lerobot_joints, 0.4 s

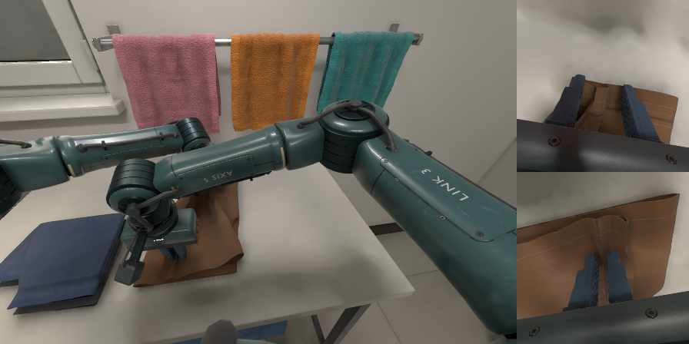R joints 97 -5 -99 91 -91 81 -84, 374 116 798, 13 0 -99, -1 100 0, 11. L joints 93 19 -100 78 62 -66 69, 639 66 819, 57 1 -82, 2 -100 0, 40. Torso joints 245. Base. Camera 115 -13 1187, 79 -12 -60, -15 -99 0
{"right_j1.pos": 96.7, "right_j2.pos": -5.3, "right_j3.pos": -99.1, "right_j4.pos": 91.1, "right_j5.pos": -90.8, "right_j6.pos": 80.9, "right_j7.pos": -84.0, "right_grip.pos": 10, "left_j1.pos": 92.8, "left_j2.pos": 18.5, "left_j3.pos": -99.9, "left_j4.pos": 78.1, "left_j5.pos": 61.9, "left_j6.pos": -66.3, "left_j7.pos": 69.4, "left_grip.pos": 36, "t1.pos": 245.2, "forward.pos": 0.0, "left.pos": 0.0, "turn_left.pos": 0.0}

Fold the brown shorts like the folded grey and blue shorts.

{"right_j1.pos": 96.6, "right_j2.pos": -5.4, "right_j3.pos": -99.3, "right_j4.pos": 91.2, "right_j5.pos": -91.1, "right_j6.pos": 80.8, "right_j7.pos": -83.8, "right_grip.pos": 9, "left_j1.pos": 92.8, "left_j2.pos": 18.5, "left_j3.pos": -99.9, "left_j4.pos": 78.0, "left_j5.pos": 61.9, "left_j6.pos": -66.3, "left_j7.pos": 69.4, "left_grip.pos": 36, "t1.pos": 245.1, "forward.pos": -0.2, "left.pos": -0.2, "turn_left.pos": 0.0}
